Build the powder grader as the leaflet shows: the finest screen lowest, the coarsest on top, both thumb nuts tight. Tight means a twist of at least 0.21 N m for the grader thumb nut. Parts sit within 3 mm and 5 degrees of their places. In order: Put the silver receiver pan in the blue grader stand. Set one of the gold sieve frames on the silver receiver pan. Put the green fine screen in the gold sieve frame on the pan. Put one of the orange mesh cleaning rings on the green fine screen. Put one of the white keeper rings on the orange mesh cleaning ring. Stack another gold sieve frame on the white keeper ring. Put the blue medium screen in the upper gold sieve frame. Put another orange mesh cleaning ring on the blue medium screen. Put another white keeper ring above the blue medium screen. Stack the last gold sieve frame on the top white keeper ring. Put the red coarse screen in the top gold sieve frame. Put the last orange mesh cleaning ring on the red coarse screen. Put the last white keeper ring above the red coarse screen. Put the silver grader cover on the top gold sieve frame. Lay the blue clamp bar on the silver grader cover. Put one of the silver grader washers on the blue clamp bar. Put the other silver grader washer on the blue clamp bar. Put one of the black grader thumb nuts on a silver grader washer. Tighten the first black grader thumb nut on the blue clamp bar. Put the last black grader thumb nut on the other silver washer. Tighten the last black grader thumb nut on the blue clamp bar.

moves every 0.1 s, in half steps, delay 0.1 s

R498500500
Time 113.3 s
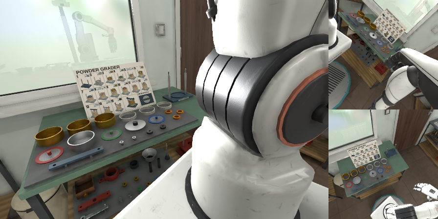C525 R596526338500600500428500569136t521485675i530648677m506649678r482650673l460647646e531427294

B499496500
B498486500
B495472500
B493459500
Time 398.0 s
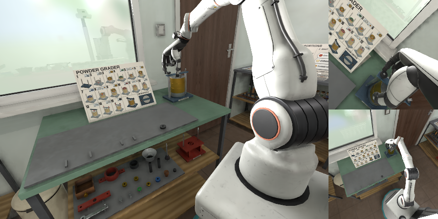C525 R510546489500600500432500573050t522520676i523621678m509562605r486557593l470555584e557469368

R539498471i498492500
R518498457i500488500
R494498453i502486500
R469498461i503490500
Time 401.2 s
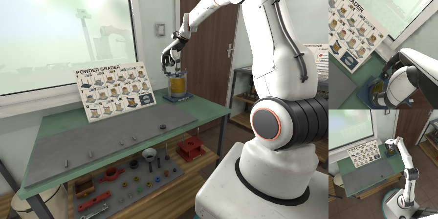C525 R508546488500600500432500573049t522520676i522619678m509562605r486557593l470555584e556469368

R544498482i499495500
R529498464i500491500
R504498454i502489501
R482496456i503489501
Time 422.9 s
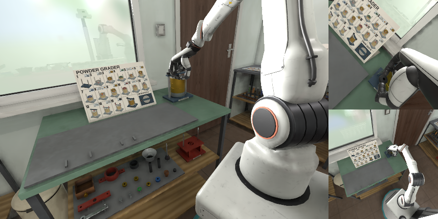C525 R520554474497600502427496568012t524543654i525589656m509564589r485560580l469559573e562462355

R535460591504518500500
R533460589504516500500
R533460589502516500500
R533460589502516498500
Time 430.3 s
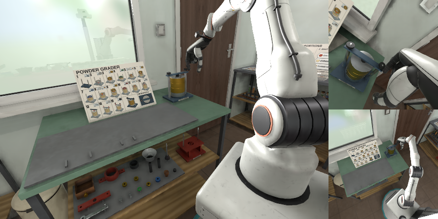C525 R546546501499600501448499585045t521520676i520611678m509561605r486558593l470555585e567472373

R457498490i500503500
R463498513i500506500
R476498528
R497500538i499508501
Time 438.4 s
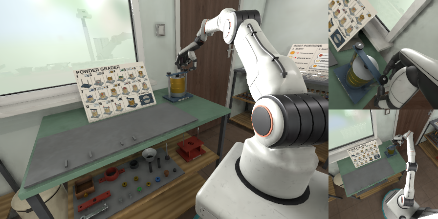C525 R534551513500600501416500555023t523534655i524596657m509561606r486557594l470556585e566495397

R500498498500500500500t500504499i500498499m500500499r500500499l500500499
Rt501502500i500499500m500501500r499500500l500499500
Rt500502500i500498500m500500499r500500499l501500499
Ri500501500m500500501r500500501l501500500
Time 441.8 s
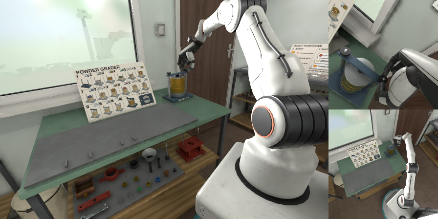C525 R535551514499600499445500583010t525544654i526588656m509563589r486560580l469559572e564485389

R498496496502552498500
R498496496502552496500
R498496496502552496500
R498496496502552498500
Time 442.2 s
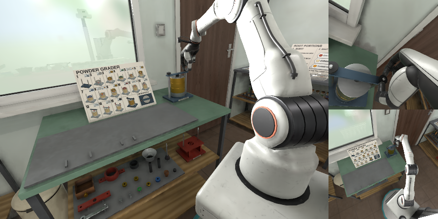C525 R535552514499600499482501598010t525544654i526588656m509564589r486561579l469559572e560479382

R496494496502552498500
R496494496500552496500
R496496496500552496500
R496496496500550496500
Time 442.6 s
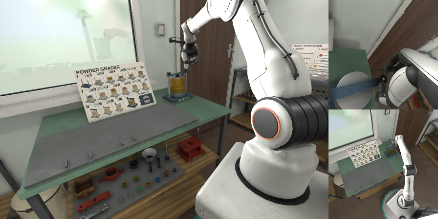C525 R535552513499600500522501598010t525544654i526588656m509564589r486561579l469559572e555478380

R496494498500552496500
R496496498500554498500
R496496496500552498500
R496496496498552496500
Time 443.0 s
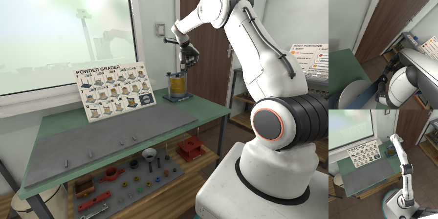C525 R535552513499600501558500581010t524544654i526588656m509564589r486561579l469559572e550482383

R498496498498552496500
R498496498498548498500
R498496498498530498500t503515493i502485493
hold
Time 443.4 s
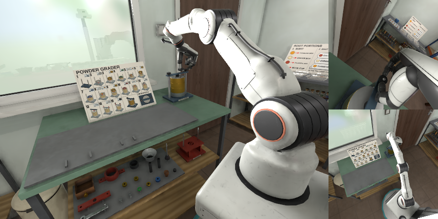C525 R535551513499600501583500555010t524544654i526588656m509564589r486561579l469559572e543493392

hold
hold
R500498498500500500500
hold
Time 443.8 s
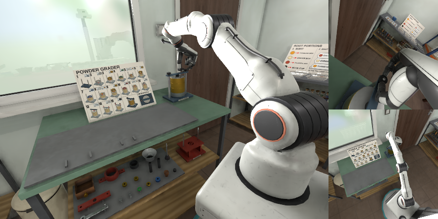C525 R535552513500600500584500554010t525544654i525588656m509564589r486561579l469559572e542496393

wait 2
Rt501513495i502487494
Rt501505498i501494498
Rt500499500i501500500
Rt500499500i500501500
Rt500499500i500502500
Rt500498500i499502500
Rt500496500i500504500
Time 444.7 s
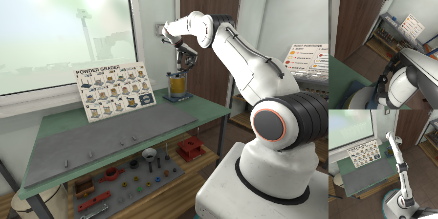C525 R535551513500600500584500554014t525542654i525590656m509564589r486561579l469559572e542496393

hold
Rt500499500i500503500m500499505r501498503l500498503
Rm500499508r501498505l500498504
Ri499501500m500500508r501496507l500497508
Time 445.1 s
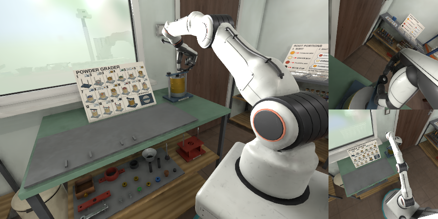C525 R535552513500600500584500554019t525538654i525594657m509564591r486560580l469559572e542496393

Rt499500501m500500508r499498508l501499505
Rm500499507r499499506
Rm500499506r499501505l501500502
Rr500500503l500500502
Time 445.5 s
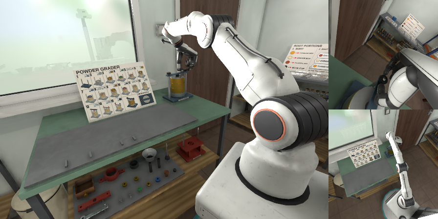C525 R535552513500600500584500554019t524539655i524595657m509563602r486557589l469557579e542496393

R500496498500498500500r500500503l500500502
R500496498500476500500r500500502l500500502
R500496498500448500500l501500502
R500494498500430502500
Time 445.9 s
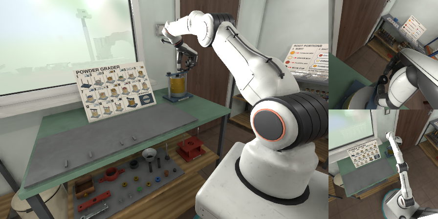C525 R535552513500600500580500560018t524538655i524595657m509562605r486557593l469556582e543494392

R500496500502420502500l501499502
R502496500504420502500
R502496498502428504500
R502496498502436504500
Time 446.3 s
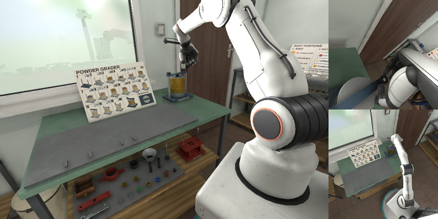C525 R535552513501600499535501594018t524538655i524595657m509562605r486557594l470555584e552480382

R502496500504442504500
R502496500502444504500
R504496500502446504500
R504498500502446504500
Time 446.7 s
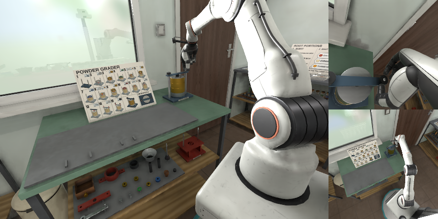C525 R534551514501600499489501599018t524538655i524595657m509562605r486557594l470555585e558478381

R502496500502444504500
R500498500500444504500
R500498500500444502500
R500500498500446502500
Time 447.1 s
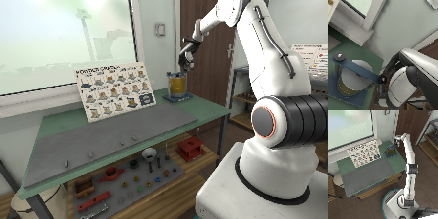C525 R535551514501600500449501586018t524538655i524595657m509562605r486557594l470555585e562482386

R500500498500448504500
R500500498498448504500
R500500498498464502500
R498500496498486502500
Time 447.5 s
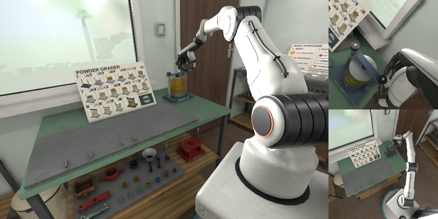C525 R534551515501600501419500559018t524538655i524595657m509562605r486557594l470555585e565494396

hold
hold
hold
hold
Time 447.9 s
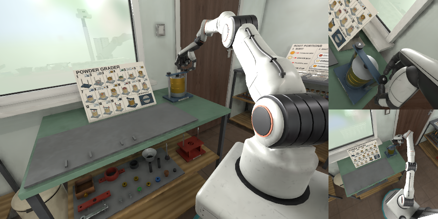C525 R534551514500600500416500554018t524538655i524595657m509562605r486557594l470555585e566498398

hold
hold
R500498496
hold
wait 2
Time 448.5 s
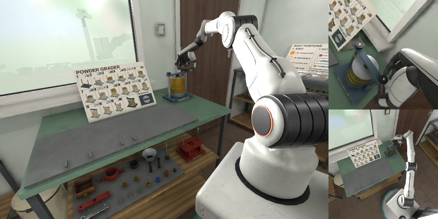C525 R534551514500600500416500554018t524538655i524595657m509562605r486557594l470555585e566498398

Rt500503500i500497500
R500498498t501505500i501495500
Ri501495500
Rt500503500i500495500
Rt499497500i500495500
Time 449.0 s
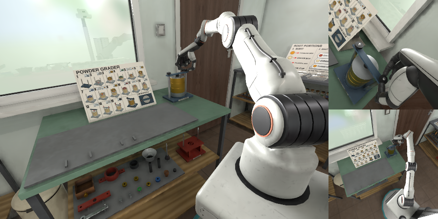C525 R534551514500600500416500554012t525542655i525590657m509562605r486557594l470555585e566498399

Rt500500499i500497499
Rt501508496i502492495m500500497r500500497l500501497
Rt501512495i502489494m500499495r500500496l501500496
Rt500506498i501494497r500500496l501501496
Rt500506498i501493497m500500495r500500496l501501496
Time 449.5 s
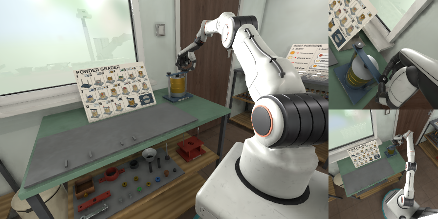C525 R534552514500600500416500554010t525543654i525588656m509562602r486557591l470556582e566498399

Rt501508497i502491496m500500495r500500496
Rt501510496i502490495m500500496r500501496l500501497
Rt501511496i502488495m500500496r500501496l500501497
Rt501513495i502487494m500500496r500501496l500501497
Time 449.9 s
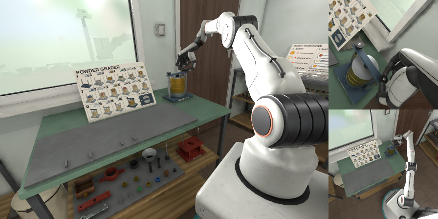C525 R534552514500600500416500554010t524543654i525588656m509561596r486557586l470557578e566498399

Ri502486493m500500496r499501496l500501497
Rt502516494i503484493m500501497l500501497
Rm500502498r499502498
R500494496
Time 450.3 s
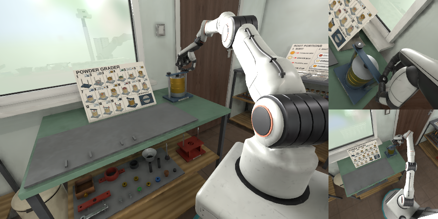C525 R534552514500600500416500554009t524544654i525587656m509562591r486558581l469559574e566498398

hold
R500494496m500501499r500502499
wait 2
R500494496500512500500
R502494496500526500500
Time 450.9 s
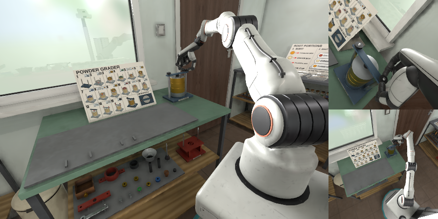C525 R534552514500600500417500555010t524544654i525587656m509564589r486561580l469559572e566498398

R502494496502530500500
R500494496502530500500
R500492496502530500500
R500492496502532498500
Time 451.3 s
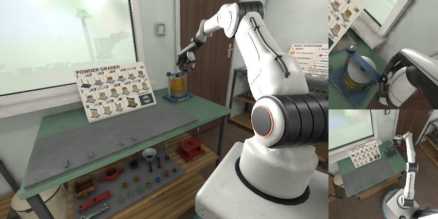C525 R534552514499600499431500572010t523544654i525587656m509564589r486561580l469559572e565489392

R500492496502532498500
R500492496502530500500
R500492496502530500500
R500492496502532498500
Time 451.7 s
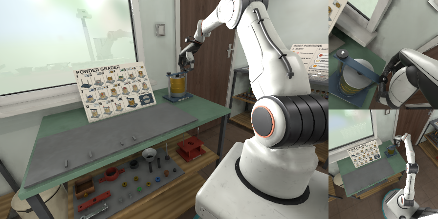C525 R535552514499600500450500587010t523544654i525587656m509564589r486561580l469559572e563483386

R500492496502530498500
R500492496500530498500
R500492496500530498500
R500492496502532498500
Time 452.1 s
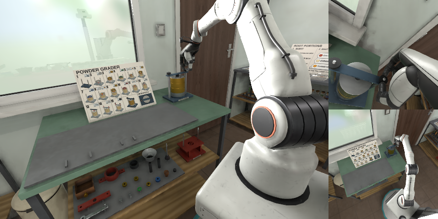C525 R535552514499600499471500596010t522544654i525587656m509564589r486561580l469559572e560479382

R500492496502532498500
R500492496500530498500
R500492496500530498500
R498492496500532498500t506516493
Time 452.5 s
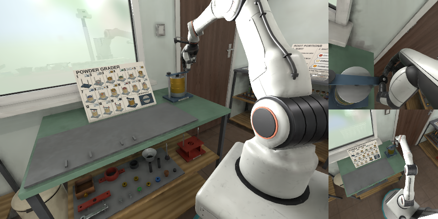C525 R535552514499600500495500600010t522544654i525587656m509564589r486561580l469559572e558478380

R498492496500532498500
R498492496500530498500
R498492496500530498500
R498494496500532498500
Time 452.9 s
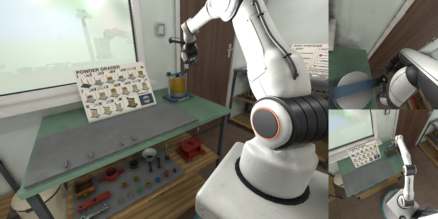C525 R535552514499600500518500598010t522544654i525587656m509564589r486561580l469559572e555478380

R498494496500532498500
R498494496500530498500
R498494496500530498500
R498494494500530498500
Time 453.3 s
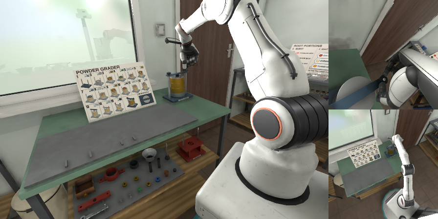C525 R535552514500600500540500592010t522544654i526587656m509564589r486561580l469559572e552479381

R498494496500524500500
R498494496498516500500
R498494496498512498500
R498494496500512498500
